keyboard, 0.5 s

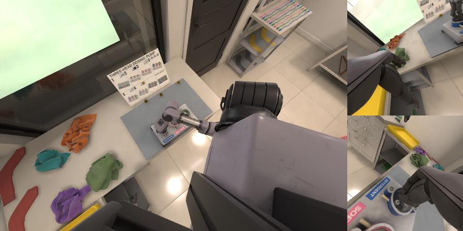R -76 812 159, -2 100 -3, -73 -4 -68, 1, tips 15 36 125, 21 49 124, 5 56 126, -12 43 55, -28 40 51. L -164 710 -249, 0 100 0, 78 0 -63, 96, tips 15 12 123, 26 -105 124, 5 -106 125, -16 -106 122, -40 -102 103. Base. Camera 1732, 0 95 31, 100 0 0

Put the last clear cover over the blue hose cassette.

R> f4 s1 x1
